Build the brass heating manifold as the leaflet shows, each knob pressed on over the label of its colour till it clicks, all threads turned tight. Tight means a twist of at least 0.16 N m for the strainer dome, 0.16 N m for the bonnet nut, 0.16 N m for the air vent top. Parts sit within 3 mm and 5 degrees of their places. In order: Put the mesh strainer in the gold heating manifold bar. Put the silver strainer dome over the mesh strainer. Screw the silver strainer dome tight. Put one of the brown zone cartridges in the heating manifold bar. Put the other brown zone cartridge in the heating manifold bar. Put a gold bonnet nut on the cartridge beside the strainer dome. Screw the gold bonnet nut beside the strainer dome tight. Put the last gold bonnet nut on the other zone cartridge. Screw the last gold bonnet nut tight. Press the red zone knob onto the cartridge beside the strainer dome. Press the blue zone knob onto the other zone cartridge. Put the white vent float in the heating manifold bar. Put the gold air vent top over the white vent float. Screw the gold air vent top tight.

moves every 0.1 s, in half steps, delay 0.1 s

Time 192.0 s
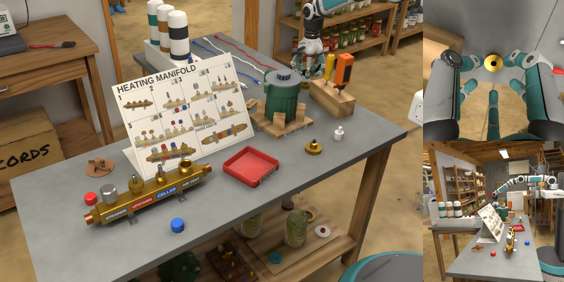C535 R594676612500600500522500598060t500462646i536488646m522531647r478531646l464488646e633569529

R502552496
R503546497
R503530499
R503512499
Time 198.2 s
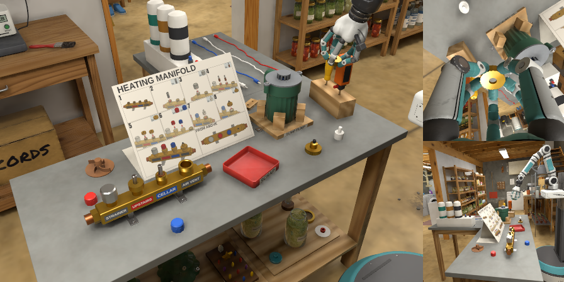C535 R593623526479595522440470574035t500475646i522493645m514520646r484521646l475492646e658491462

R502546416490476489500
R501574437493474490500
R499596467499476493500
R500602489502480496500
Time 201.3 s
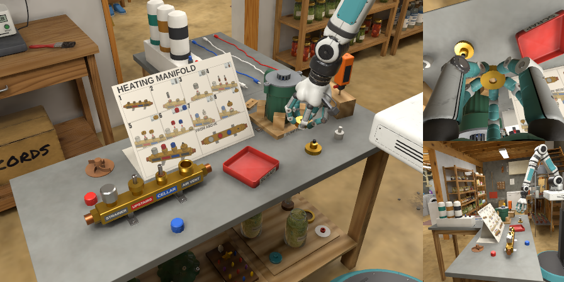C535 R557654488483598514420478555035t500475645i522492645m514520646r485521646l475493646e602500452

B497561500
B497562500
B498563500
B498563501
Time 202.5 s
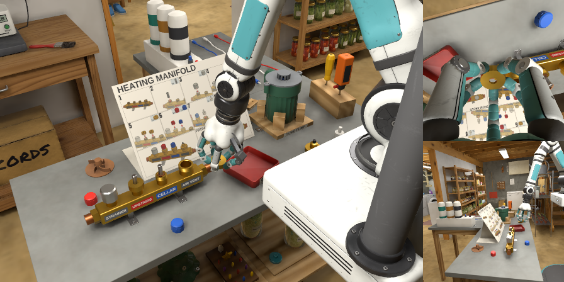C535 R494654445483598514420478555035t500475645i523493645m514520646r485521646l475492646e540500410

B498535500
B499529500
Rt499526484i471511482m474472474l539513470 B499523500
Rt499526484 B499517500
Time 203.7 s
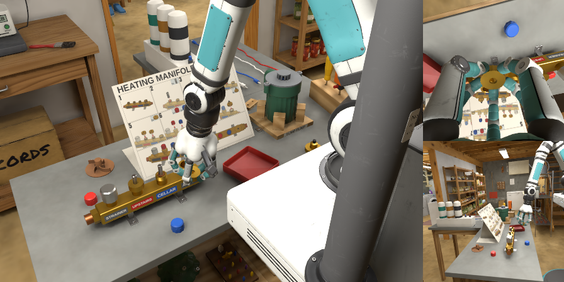C535 R481654436483598514419478555035t500475645i523493645m514520646r485521646l475492646e527500401

Rt499526484l539513469
Rt499526484l539513470
Rt499526484
R502498501t499526485
R490494507494496493500t499526485
R476490516489492484500t499526484
R460486526485488478500t499526484
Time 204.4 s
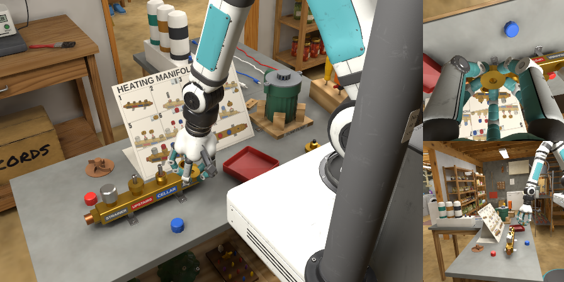C535 R480653437486598511418482554035t500475645i523493645m514520646r485521646l475492646e525502402

R449482532484484478500t499526484
R433478543488480484500t499525485
R424476548495476491500t499525485
R436488542499478497500t499525484
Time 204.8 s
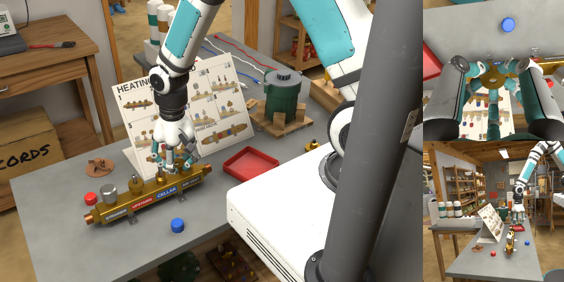C535 R467650445500600500410499543035t500475645i523493645m514520646r485521646l475492646e517508407

R455504528500482500500t499525484
R479508513499488502500t499525485
Rt499525485
Rt499525485
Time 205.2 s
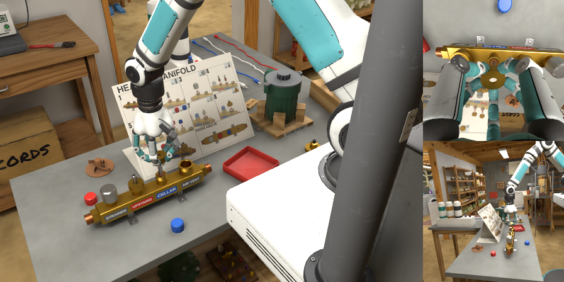C535 R458650450500600500405500533035t500475645i523493645m514520646r485521646l475492646e514512409

Rt498525485
R502500501t498525485
R502512501502500501500t498525485
R503524499t498525485
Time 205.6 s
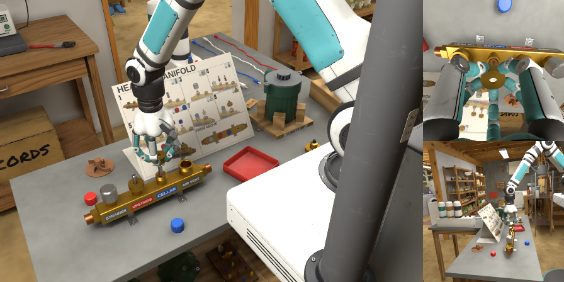C535 R459651451500600500405500533035t500475645i523493645m514520646r485521646l475492646e513512410

R503526499t498525485
R502522501t498525485
R503524499t498525485i473511483
R503530499t498525485
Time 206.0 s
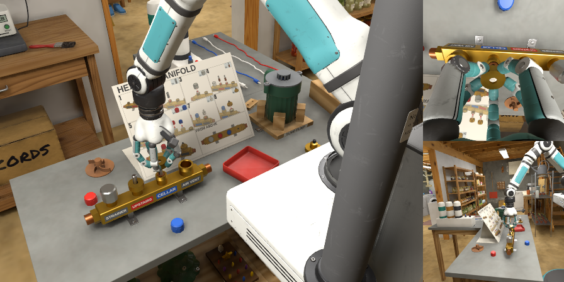C535 R459657451500600500405500533035t500475645i523493645m514520646r485521646l475492646e510515412

R503532499t498525485
R503530499t498525485
R503518499t498525485
Rt498525486l538512471
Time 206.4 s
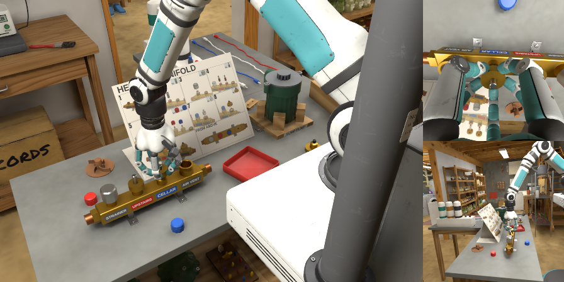C535 R458663450500600500405500533035t500475646i523493645m514520646r485521645l475492646e508518414

Rt498525485m474472473
Rt498525485
R504504502501506498500t498526485l537513471
R504504502500540500500t498526485
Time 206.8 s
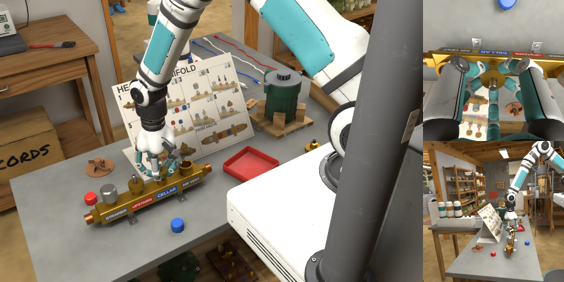C535 R458663450499600501406499533035t500475646i523493645m514520646r485521645l476492646e508519414

R504504502498578499500t498526485
R504504502498600499500t498526484
R504504502500604500500t498526484
R504504502500604500500t498526484
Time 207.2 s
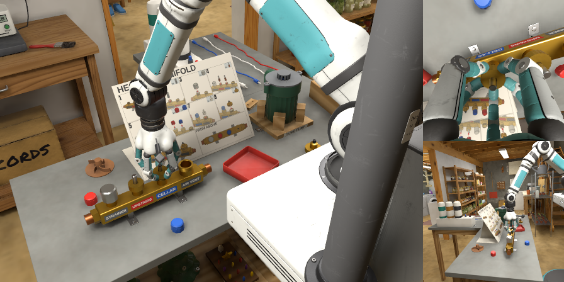C535 R458663451499600501439499579035t500475646i523493645m514520646r485521645l475492645e508519414

R504504502498606499500t498526484
R504504502497606501500t498526484
R504504502499606502500t498526484
R504504502500604500500t498526484
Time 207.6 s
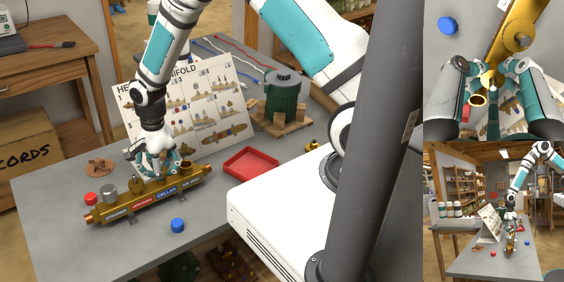C535 R458663451499600501511499599035t500475646i523492645m514520646r485521645l475492645e508519414

R504504502500604500500t498526484
R505504502499606502500t498526484
R505504502499606502500t498526484l537514471
R505504502499604502500t498526484
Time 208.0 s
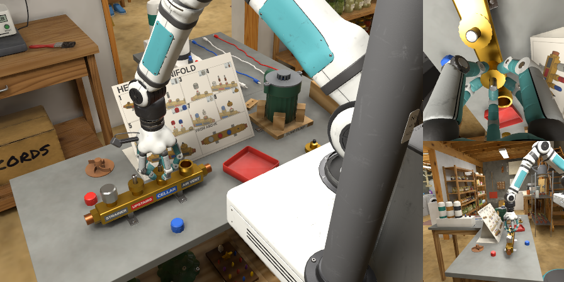C535 R458663451500600501577499563034t500474646i523492645m514520646r485521645l475492645e507519414

R505504502499604502500t498526484
R505504502499606502500t498526484
R505504502499606502500t498526484
R505504502501596503500t498526484
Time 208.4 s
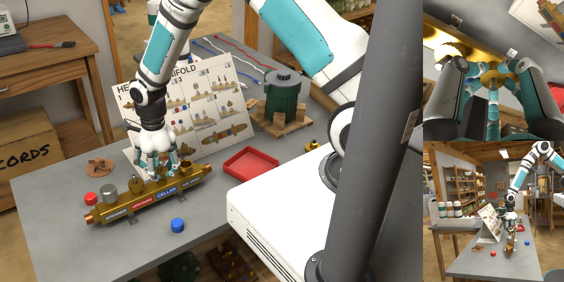C535 R459663451500600500600500491035t500475646i523492645m514520646r485521645l475492645e508519414

R505504502502558501500t498526484
Rt498526484
Rt498526484
Rt498526484m474472474
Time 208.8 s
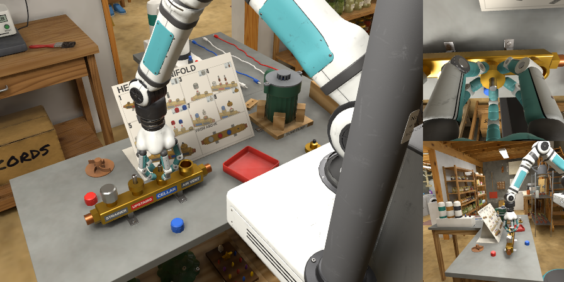C535 R459663451500600500591500458035t500474646i523492646m514520646r485521645l475492646e508519414

R504504502t499519490i480508489m481479484r516476483l529510482
R504504500t500506497i494503497m494493496r505492496l509503496
Rt500499500i500500501m499500500r500500501l500500501
R503504499i501500500m500501500r500501500l500501500
R503504499500498500500l500501500
R503502499500496500500t500499500i501500499m500500499r500500499l500500499
Rt500497500i503499499m502502499r499501499l498499499
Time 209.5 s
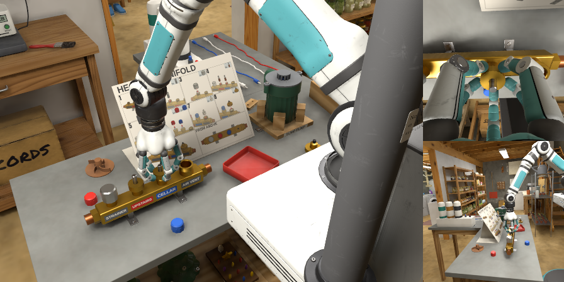C535 R459664451500600500591500459040t500473646i525492646m515522646r483524646l472491647e507519414

R504498500502498501500r499501499
R503498499500488500500
R503496499500450500500
R503494499500414500500i502500501m501501501r500500501
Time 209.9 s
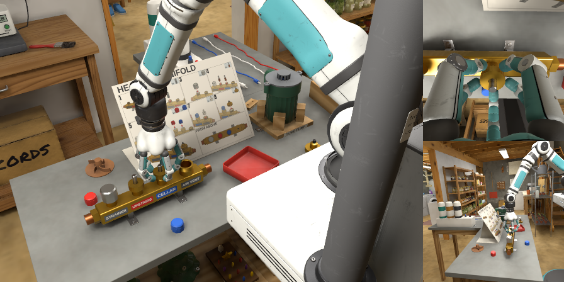C535 R459664451500600501597500475044t500470646i527491645m517524646r483524645l471490646e507519414

R503494499500398500500t500499500i502499501m501502501r499501501
R503494499500394500500i502499501l499500501
R503496499500394500500i502499501
R502496501500394500500t500499500m501501500
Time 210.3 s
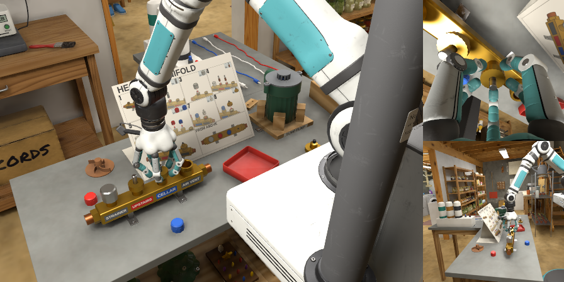C535 R459663451500600501587500550046t500469646i529490646m518525646r482525646l470490646e508519414

R502498501500394500500
R503498499500394500500
R503498499500394500500
R503498499500394500500
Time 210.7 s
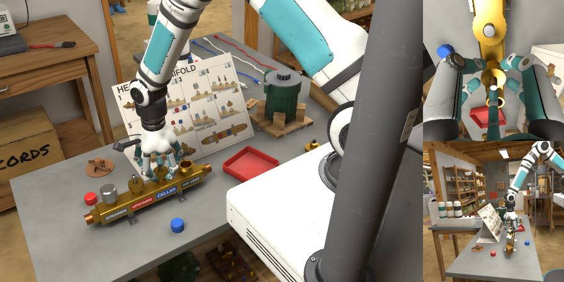C535 R459663451500600501525499597047t500468646i530490647m519526646r482525646l469490647e508519414

R502498501500394500500
R503498499501394498500
R503498499501394498500
R503498499500394500500
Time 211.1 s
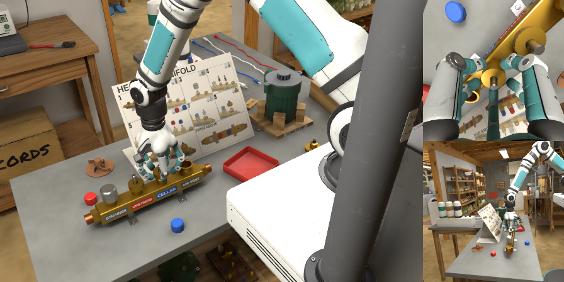C535 R459663451500600501449499586047t500468646i530490647m519526646r482525646l469490647e508519414

R504498502500394500500
R504498500500394500500
R503498499500394500500
R503498499501394498500
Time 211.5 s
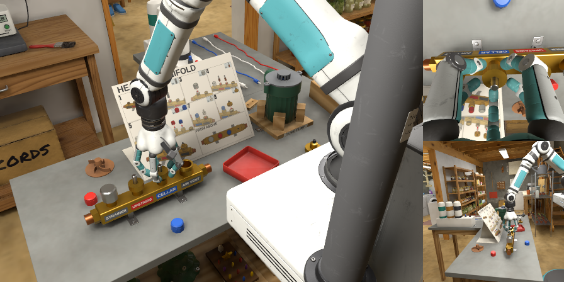C535 R459663451499600501403499524047t500468646i530490647m519526646r482525646l469490647e508518414

R503498499501394498500
R503498499500394500500
R502498501500394500500
R502498501500394500500
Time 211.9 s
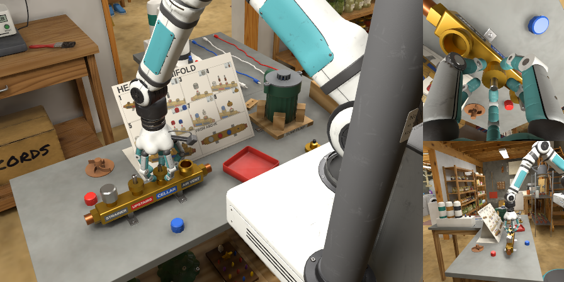C535 R459663451500600501415500448047t500468646i530490647m519526646r482525646l469490647e508519414

R503498499500394500500
R503498499500394500500
R503498499500394500500
R503498499500394500500
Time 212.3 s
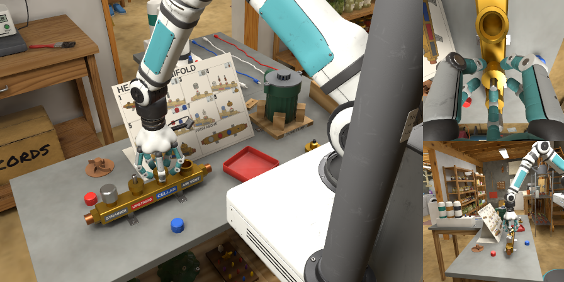C535 R459663451500600500478500403047t500468646i530490647m519526646r482525646l469490647e508519414

R503498499500394500500i499501500m500499500l501500500
R503498499502394501500t500504501i496502500m498496500r502497501l505501500
R503500499502396501500i495502500m497496500
R503500499500426500500t500504500i495502500m497496500r502497500l505502500
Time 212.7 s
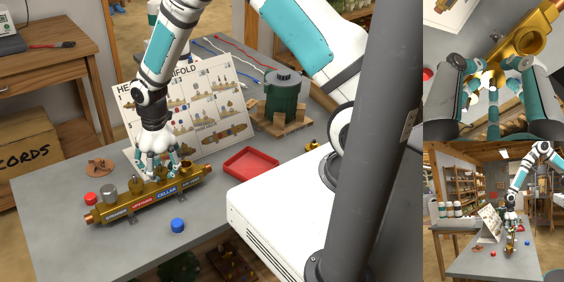C535 R459663451499600501553501415043t500471647i527491647m517523647r483524647l472491647e508519414

Rt500506500i495502500m497496500r503495500l501501500
Rt500506500i495502500m497496500r501499500
R503498499500504500500t500508497i489503495m494492496r507491495l512504495
R503500499500534500500t500517490i477507486m486480486r516479486l526508486
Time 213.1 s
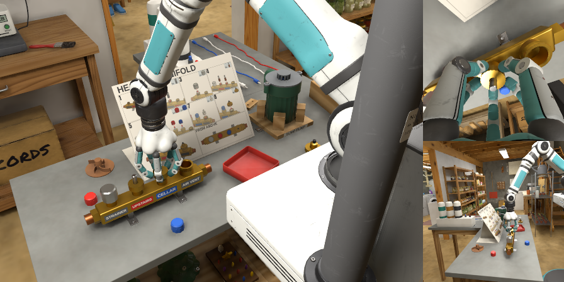C535 R459663451500600500563500423038t500474648i524492647m516521647r483523647l473491647e508519414

R503500499500574500500t500521487i472509481m483476481r519475481l531510481
R503498499500598500500m482478482r518476482l529509482
R503496499502604501500t500521488i471511481m480477481r519474480l531510480
R503496499502604501500t500524486i468512478m478474478r521471477l535510477
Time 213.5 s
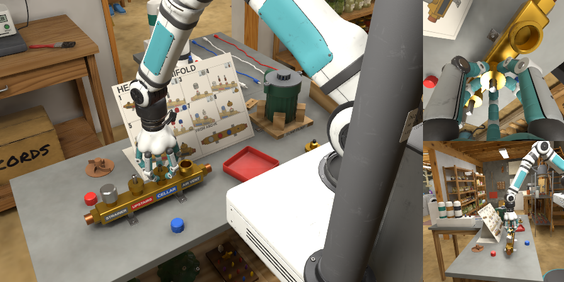C535 R459664451500600501504501400036t500475646i523492646m516520646r484522646l475492646e508519414

R502496501500604500500t500526483i466513474m476472474r523468473l538511473
R502496501499604502500i465513473
R502496501501604503500t500526483
R502496501502604501500m475472474l538510473
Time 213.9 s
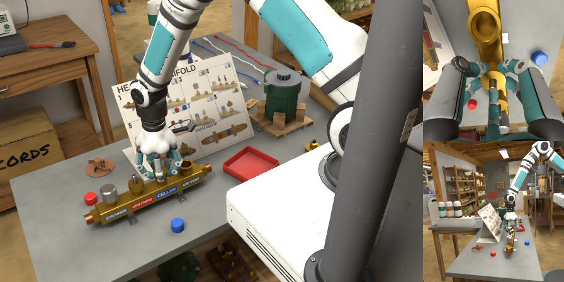C535 R459664451499600500433500426035t500476646i522492646m516520646r485522646l475493646e508519414

R502496501500604500500
R501496503500604500500
R501496503500606500500
R501496503500606500500
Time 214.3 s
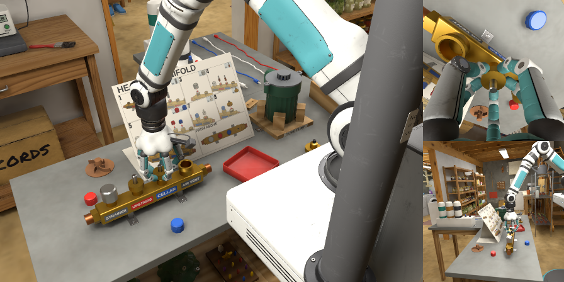C535 R459664450500600500400500494035t500476646i523492646m516520646r485522646l475493646e507519414

R503496503500604500500i466514473m474472473
R503496503502604501500
R503496503502604501500
R503496503499604502500
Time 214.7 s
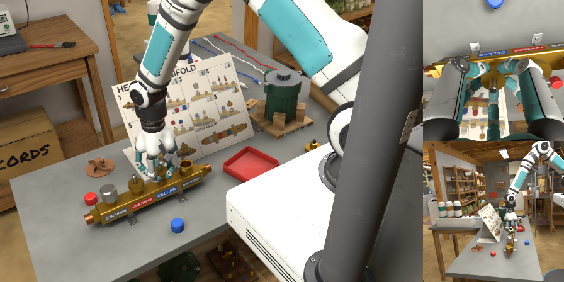C535 R458664450500600501425499566035t500476646i523493646m516520646r484522646l475492646e507519414

R505496504499604502500
R505496504500606500500
R505496502500606500500
R505496502500604500500t500526484l536514473
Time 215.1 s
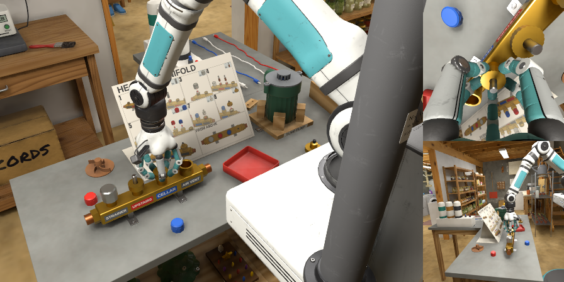C535 R458664451500600501494499600035t500475646i524494646m514521646r483520646l476489646e507519414

R505496502499604502500
R505496502499604502500i464511474r526471473l535516473
R505496502500604500500
R506496501500604500500
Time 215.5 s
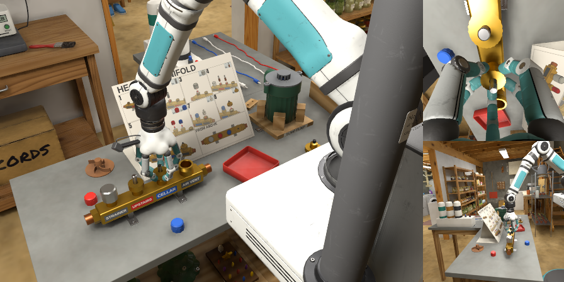C535 R458664451500600501565500576035t500475646i523494646m514521646r483520646l476490646e507519414

R506496501499604502500
R506496501499606502500i464510474m477470473r526471473l535516473
R506496501500606500500
R506496501500604500500
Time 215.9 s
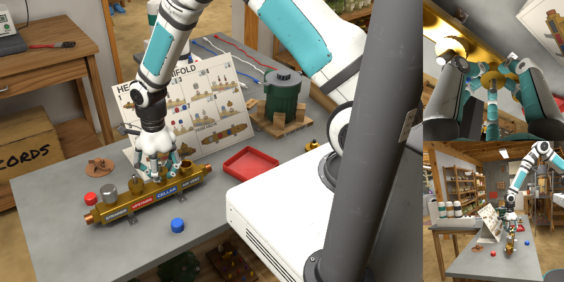C535 R458664451500600500600500507035t500475646i523494646m514521646r483520646l476491646e507519414

R506496501500602500500
R506496501502574501500
R504496500502532501500
Ri464510474r527471473l535516473
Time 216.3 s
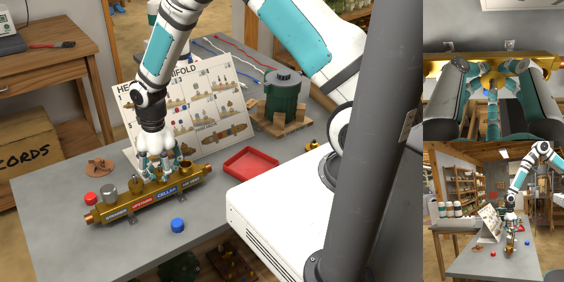C535 R458664451500600501590500457035t500475646i523494646m514521646r483520646l476491646e507519414

hold
Rt500523486i467509477m478473476r523473476l533514477
Rt500511495i483504492m489486492r512487492l516507492
Rt500499500i499500500m500499500r500499500l501500500
R504496500500496500500i501500500m500501500r500501500l499500500
hold
Rt500500499i500500499m500500499r500500499l500501499
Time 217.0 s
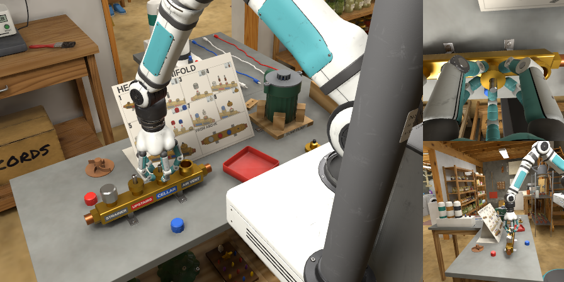C535 R459664451500600500591500458040t500473646i525493647m515522647r482522647l474489647e507519414

R504498500500498500500t500499499i501500499m501501499r500501499l499501499
R504498500500496500500t500497499i503499499m502502499r499503499l497500499
R503498499502494501500
R503496499502466501500t500498500i502499500r499502500
